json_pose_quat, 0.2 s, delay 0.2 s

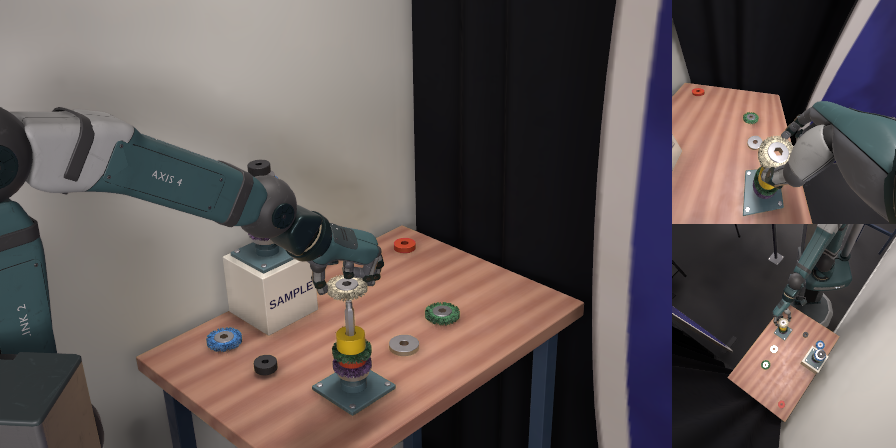R 422 -286 185, 38 13 -91, 33 -94 0, 36, tips 15 11 124, 15 80 125, 6 45 63. Base. Camera -677 -455 847, 88 14 -46, 13 -99 -6
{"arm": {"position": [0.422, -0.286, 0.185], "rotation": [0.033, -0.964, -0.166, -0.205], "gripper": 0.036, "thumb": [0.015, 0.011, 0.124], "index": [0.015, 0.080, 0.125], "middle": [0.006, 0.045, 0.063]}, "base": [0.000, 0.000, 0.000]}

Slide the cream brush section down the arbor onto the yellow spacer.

{"arm": {"position": [0.416, -0.288, 0.184], "rotation": [0.032, -0.965, -0.158, -0.206], "gripper": 0.021, "thumb": [0.015, 0.020, 0.123], "index": [0.016, 0.071, 0.124], "middle": [0.006, 0.046, 0.062]}}
